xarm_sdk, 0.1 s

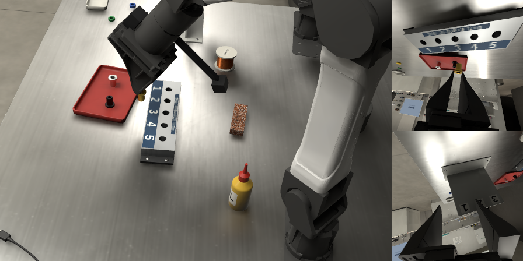R 309 -327 970, 63 31 -71, -29 94 15, 75. L 366 95 929, 56 -13 -82, 25 97 2, 17. Camera 196 746 1455, 8 -73 -68, -98 -17 7
right.set_servo_cartesian([309.3, -327.0, 970.4, 167.9, 43.2, -171.1])
right.set_gripper_position(850)
left.set_servo_cartesian([365.5, 94.7, 928.7, 178.7, 35.3, 165.0])
left.set_gripper_position(190)

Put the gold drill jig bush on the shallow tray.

left.set_servo_cartesian([389.2, 67.2, 929.0, 179.0, 35.7, 161.2])
left.set_gripper_position(76)
